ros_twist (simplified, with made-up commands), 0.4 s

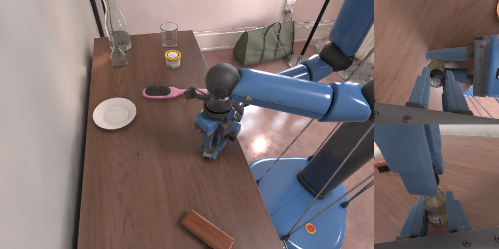R 502 -203 828, 86 37 -34, 40 -92 0, 30. L 499 -204 888, 0 0 -100, -99 -11 0, 23. Camera 780 81 1440, -36 -52 -78, -84 54 3

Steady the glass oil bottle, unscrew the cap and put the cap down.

right_twist: {linear: {x: 0.000, y: 0.000, z: 0.000}, angular: {x: 0.00, y: 0.00, z: 0.00}}
right_gripper: {position: 0.000}
left_twist: {linear: {x: 0.003, y: 0.002, z: 0.027}, angular: {x: 0.00, y: 0.00, z: 0.02}}
left_gripper: {position: 0.000}
